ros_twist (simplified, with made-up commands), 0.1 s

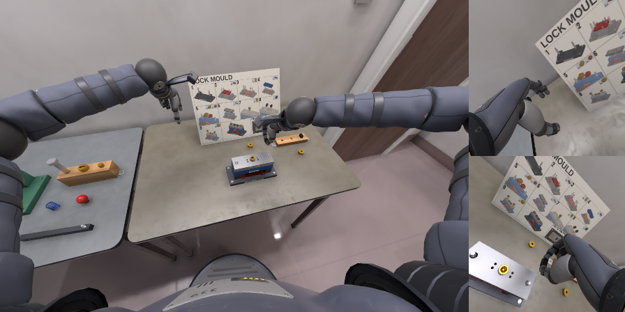R 544 -163 139, 1 0 -100, 99 16 0, 4, tips 15 35 123, 16 64 124, 6 45 63, -10 42 56, -22 41 51. L 661 179 193, 0 0 -100, -99 -17 -1, 67, tips 15 -6 124, 24 -88 125, 7 -88 125, -10 -40 66, -22 -39 60. Camera 126 -6 565, 63 -5 -77, -7 -100 0

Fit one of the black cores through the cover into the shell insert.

right_twist: {linear: {x: -0.133, y: 0.187, z: 0.031}, angular: {x: 0.00, y: 0.00, z: 0.00}}
right_gripper: {position: 0.000}
right_thumb: {thumb_x: 0.000, thumb_y: 0.000, thumb_z: 0.000}
right_index: {index_x: 0.000, index_y: 0.000, index_z: 0.000}
right_middle: {middle_x: 0.000, middle_y: 0.000, middle_z: 0.000}
right_ring: {ring_x: 0.000, ring_y: 0.000, ring_z: 0.000}
right_little: {little_x: 0.000, little_y: 0.000, little_z: 0.000}
left_twist: {linear: {x: 0.000, y: 0.000, z: 0.000}, angular: {x: 0.00, y: 0.00, z: 0.00}}
left_gripper: {position: 0.067}
left_thumb: {thumb_x: 0.000, thumb_y: 0.000, thumb_z: 0.000}
left_index: {index_x: 0.000, index_y: 0.000, index_z: 0.000}
left_middle: {middle_x: 0.000, middle_y: 0.000, middle_z: 0.000}
left_ring: {ring_x: 0.000, ring_y: 0.000, ring_z: 0.000}
left_little: {little_x: 0.000, little_y: 0.000, little_z: 0.000}
